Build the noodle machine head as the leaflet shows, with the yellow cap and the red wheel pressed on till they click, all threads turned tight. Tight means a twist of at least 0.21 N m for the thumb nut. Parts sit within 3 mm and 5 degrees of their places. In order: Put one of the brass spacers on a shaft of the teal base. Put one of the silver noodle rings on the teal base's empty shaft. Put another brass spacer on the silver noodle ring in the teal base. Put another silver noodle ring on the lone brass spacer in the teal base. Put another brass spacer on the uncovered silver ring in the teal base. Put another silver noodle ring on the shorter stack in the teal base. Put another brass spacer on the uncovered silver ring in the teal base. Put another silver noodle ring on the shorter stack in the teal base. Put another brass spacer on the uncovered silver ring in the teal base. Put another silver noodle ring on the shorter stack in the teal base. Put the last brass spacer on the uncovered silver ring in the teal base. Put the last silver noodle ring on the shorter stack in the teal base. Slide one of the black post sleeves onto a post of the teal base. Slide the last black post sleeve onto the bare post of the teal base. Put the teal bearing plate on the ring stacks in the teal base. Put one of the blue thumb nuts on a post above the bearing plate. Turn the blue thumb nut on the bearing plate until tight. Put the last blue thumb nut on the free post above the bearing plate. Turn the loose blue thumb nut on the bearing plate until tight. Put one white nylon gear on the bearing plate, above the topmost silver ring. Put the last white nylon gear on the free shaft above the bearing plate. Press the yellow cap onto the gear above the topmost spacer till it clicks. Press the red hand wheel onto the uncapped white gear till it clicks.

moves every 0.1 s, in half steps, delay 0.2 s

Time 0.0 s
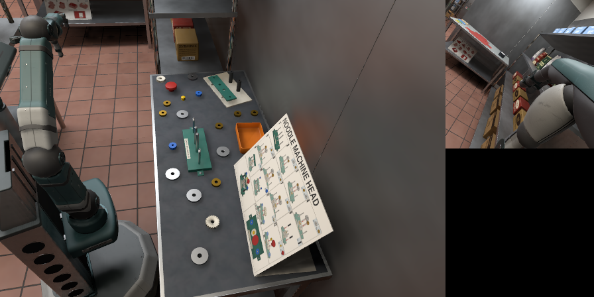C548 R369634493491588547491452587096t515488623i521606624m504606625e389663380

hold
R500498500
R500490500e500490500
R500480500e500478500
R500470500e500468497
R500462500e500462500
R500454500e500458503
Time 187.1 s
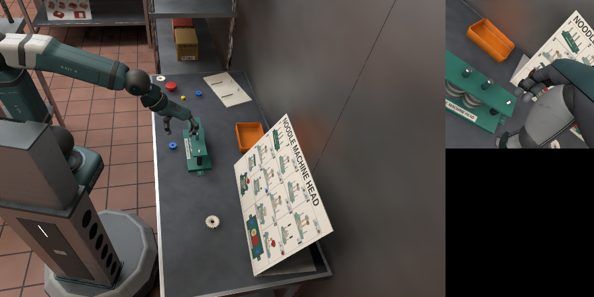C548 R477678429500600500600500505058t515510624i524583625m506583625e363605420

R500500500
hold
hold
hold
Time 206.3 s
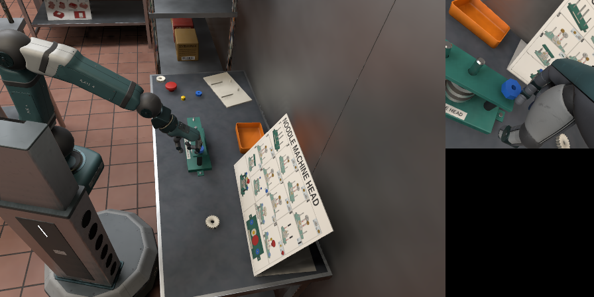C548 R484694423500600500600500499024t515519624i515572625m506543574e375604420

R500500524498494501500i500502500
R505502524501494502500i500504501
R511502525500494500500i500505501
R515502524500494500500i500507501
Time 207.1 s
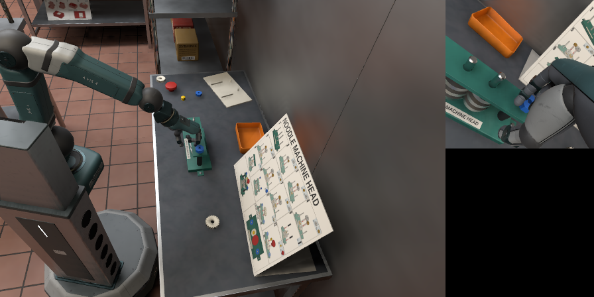C548 R485694431500600500600500506022t515519624i516570625m506543574e377604420

Ri500498500
hold
R503500500i500497500
R516498497500502500500
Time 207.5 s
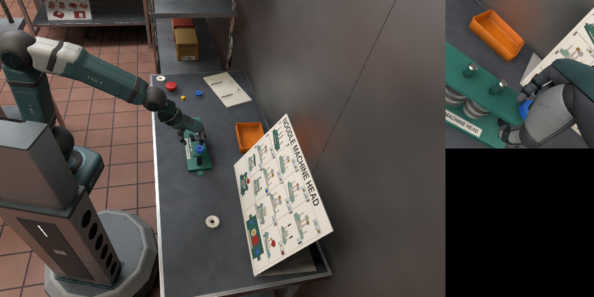C548 R487694433500600500600500508026t515519624i515577626m506543574e378604421

R528498492
R525500483500504500500
R517500474500506500500
R502500475500506500500
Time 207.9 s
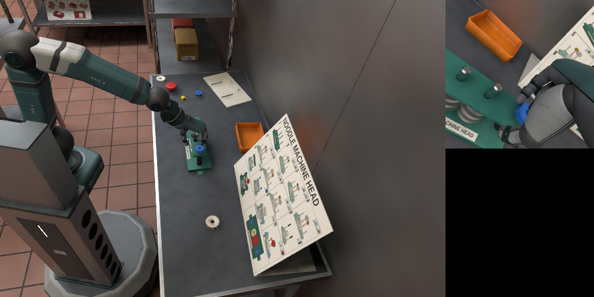C548 R490694432500600500600500507025t515519624i515575626m506543574e381604421

R492500478500506500500
R490500479500506500500
R492500478i500497499
R489500478500504500500i500495499
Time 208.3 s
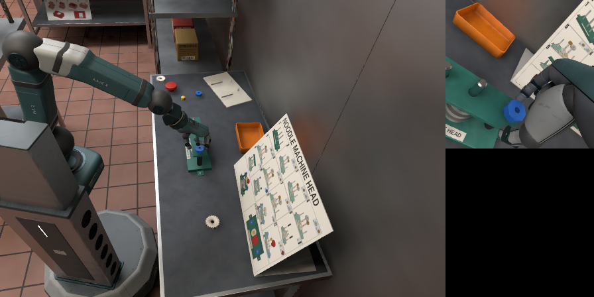C548 R491694427500600500600500502026t515519624i515577626m506543574e382605420

R484500482500504500500i500494499
R483500486
R481500490500502500500i501493499
R477500498
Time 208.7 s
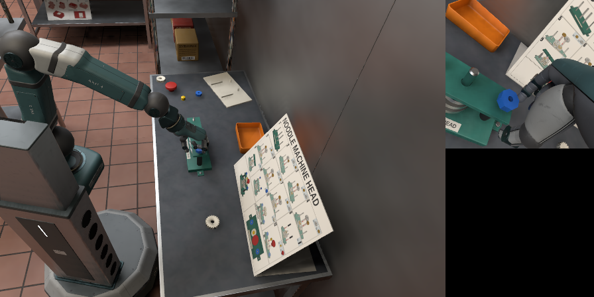C548 R489694423500600500600500499026t515519624i515578625m506543574e380604420

R477500504i501494500
R481500511500496500500
R485500516i501496500
R490500519500494500500
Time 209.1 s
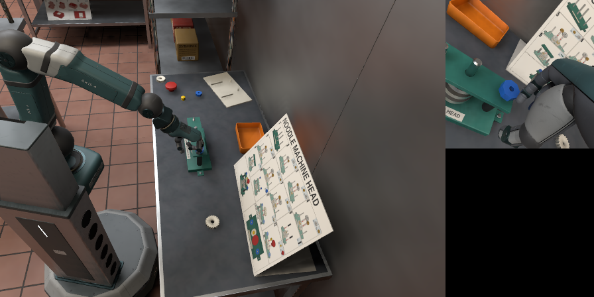C548 R485694422500600500600500498025t515519624i515574625m506543574e376604420

R494500524498494501500
R501500526501494502500i500501500
R505500524500494500500i500503500
R510500523500494500500i500504501
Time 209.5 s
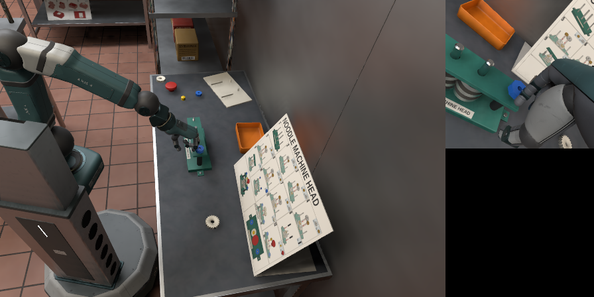C548 R483694426500600500600500502022t515519624i516569625m506543574e374604420

R512500524500494500500i500506501
R518502521i499507501
R524502516500498500500i499508501
R528500508
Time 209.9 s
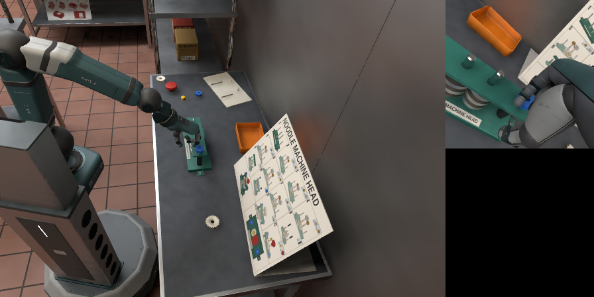C548 R484694430500600500600500506022t515519624i516568625m506543574e375604420

R530500498
R527500485500504500500i500499500
R519500476500506500500
R502500475500506500500
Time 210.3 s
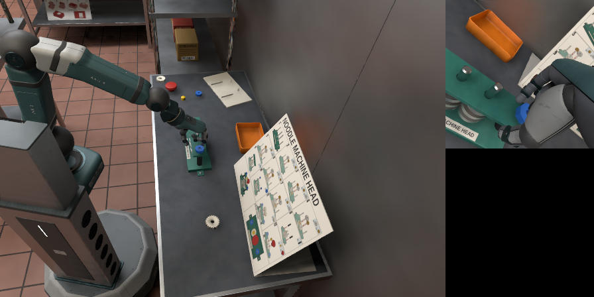C548 R490694432500600500600500507025t515519624i515576626m506543574e381604421

R492500478500506500500
R490498479500506500500
R490500477i500497499
R489500478499504498500i500495499
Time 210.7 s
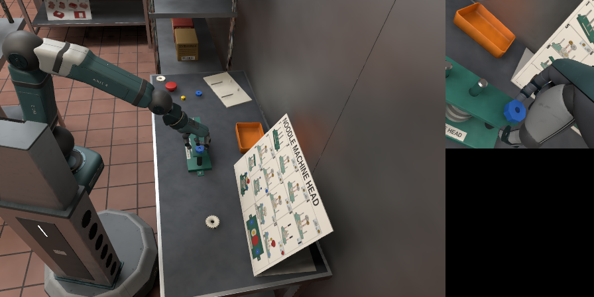C548 R491694427500600500600500503026t515519624i515577626m506543574e382605420

R486500481500504500500i500494499
R483500486500504500500i500493499
R479500491
R477500498i500493499
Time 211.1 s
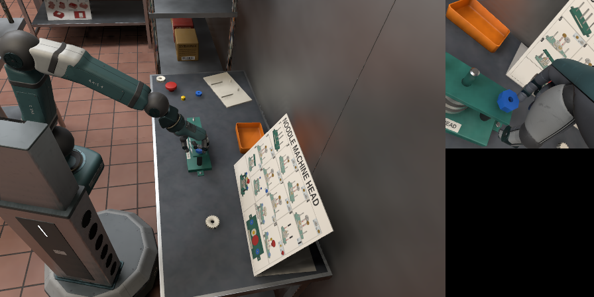C548 R490694423500600500600500499026t515519624i515578625m506543574e380604420

R477500504i501494500
R479500510500498500500i501494500
R485500516500496500500
R489500520498494501500
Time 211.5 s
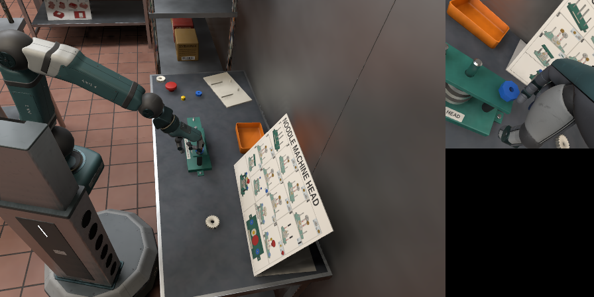C548 R485694422500600500600500498025t515519624i514574625m506543574e376604420

R493500522498494501500i501499500
R500500524500494500500i501501500
R505500524500494500500i500503501
R510500523501494502500i500504501
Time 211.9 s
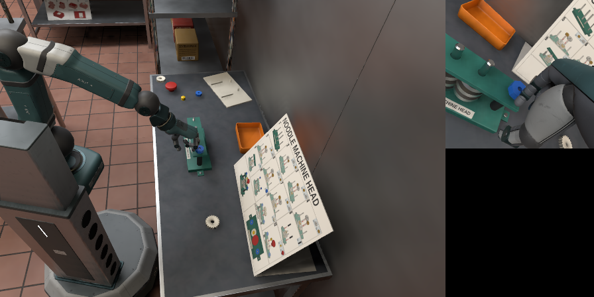C548 R483694426500600500600500502022t515519624i515569625m506543574e374604420

R512502524i500506501
R518502521500496500500i499508501
R522500516i499508500
R513500509500498500500i499505500
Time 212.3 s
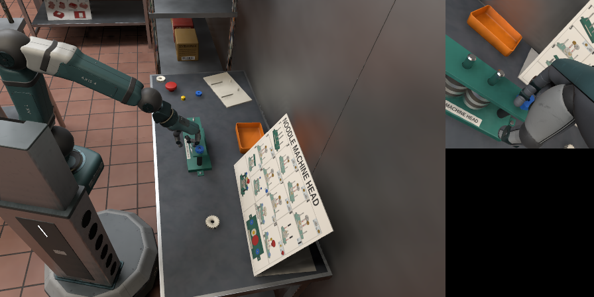C548 R484694430500600500600500505022t515519624i516569625m506543574e376604420

R504500505
Ri500499500
Ri500497500
R503500500
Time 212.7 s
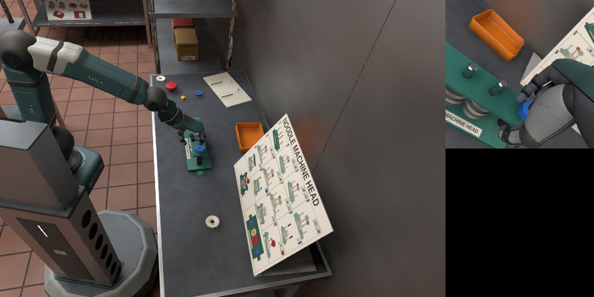C548 R487694433500600500600500507026t515519624i515577626m506543574e379604421

R515502495
R526504491500502500500
R527504482500504500500
R517502474500506500500
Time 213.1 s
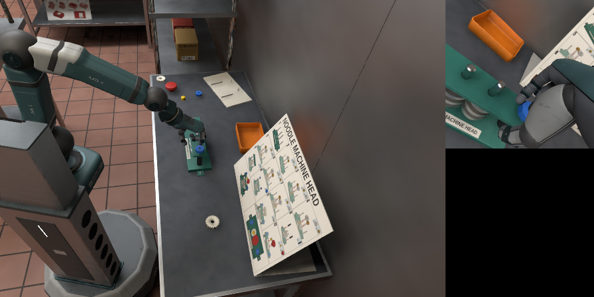C548 R488694432500600500600500507025t515519624i515575626m506543574e380604421

R502500475502506499500
R492500478502506499500
R489500478500504500500
R490500477500504500500
